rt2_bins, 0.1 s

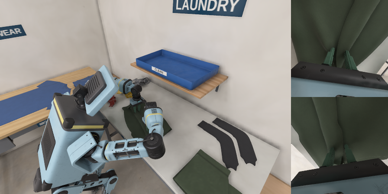R 495 -217 35, -8 0 -100, 98 -16 -8, 32. L 538 23 33, -9 0 -100, -100 0 9, 32. Base. Camera 73 -795 860, 46 66 -59, 80 -60 -6

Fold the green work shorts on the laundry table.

0 128 128 127 128 128 128 181 128 128 127 128 128 128 180 128 128 128
